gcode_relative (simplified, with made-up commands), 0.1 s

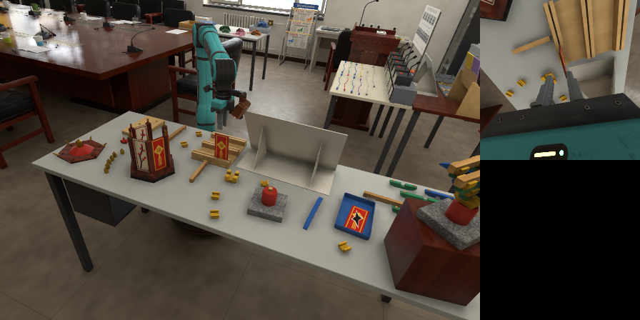R 516 134 988, 0 0 -100, -93 38 0, 26. Camera 1557 223 1518, -83 0 -56, -5 100 7

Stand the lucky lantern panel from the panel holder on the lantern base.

G91 G1 X-0.3 Y-0.1 Z-0.8
